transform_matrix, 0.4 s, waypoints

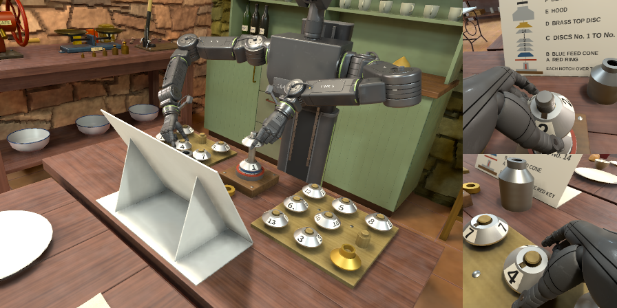R 438 -300 794, -9 52 -85, 99 17 0, 58, tips 13 -9 104, 12 86 105, 6 36 62, -8 34 55, -18 33 50. L 460 13 909, 16 -50 -85, -95 -32 1, 45, tips 12 -1 104, 12 -78 106, 5 -38 53, -8 -34 48, -18 -35 43. Base. Camera 1342 441 1346, -78 -45 -45, -53 84 8
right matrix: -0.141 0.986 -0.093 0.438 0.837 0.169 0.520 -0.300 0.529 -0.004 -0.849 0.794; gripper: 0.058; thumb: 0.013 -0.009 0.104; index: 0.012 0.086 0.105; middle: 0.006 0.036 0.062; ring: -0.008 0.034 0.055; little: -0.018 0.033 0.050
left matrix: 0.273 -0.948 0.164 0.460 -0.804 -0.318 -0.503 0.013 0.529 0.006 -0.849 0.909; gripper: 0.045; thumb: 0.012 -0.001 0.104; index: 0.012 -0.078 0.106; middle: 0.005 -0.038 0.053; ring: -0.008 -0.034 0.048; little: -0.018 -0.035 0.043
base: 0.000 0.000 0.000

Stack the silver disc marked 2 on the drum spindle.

right matrix: -0.146 0.984 -0.097 0.439 0.835 0.175 0.522 -0.300 0.531 -0.005 -0.847 0.794; index: 0.012 0.088 0.104; middle: 0.006 0.037 0.061; little: -0.018 0.033 0.049
left matrix: 0.286 -0.943 0.173 0.459 -0.798 -0.334 -0.501 0.013 0.530 0.005 -0.848 0.846; gripper: 0.030; thumb: 0.013 -0.012 0.105; index: 0.013 -0.066 0.107; middle: 0.005 -0.037 0.054
